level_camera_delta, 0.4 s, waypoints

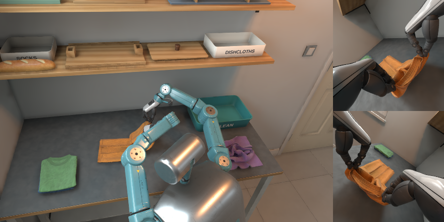R -34 1020 1114, 4 98 -17, -97 0 -25, 0, tips 14 39 125, 21 44 124, 3 48 126. L -20 1021 976, 2 99 17, 100 0 -9, 0, tips 16 -38 125, 21 -49 125, 5 -48 126. Base. Camera 1950, 4 64 77, 100 -7 0

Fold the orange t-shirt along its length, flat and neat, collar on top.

R499500499501500500501t506536481i498482490m503486492 L498500499500500500500t503465482i497524487m500512493 B484472500
